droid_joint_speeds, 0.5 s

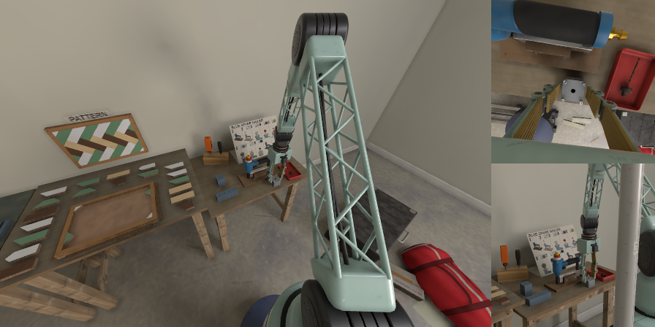R joints 19 52 106 0 22 -28, 744 -246 60, 0 0 -100, 16 -99 0, 72. Torso joints 150. Base. Head -18 41. Camera 60 184 867, 72 -23 -66, -30 -95 0

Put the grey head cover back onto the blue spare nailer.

[0.00, 0.06, -0.01, 0.00, -0.05, -0.01, 0.59, 0.000, 0.000, 0.000, 0.000, 0.00, 0.00]
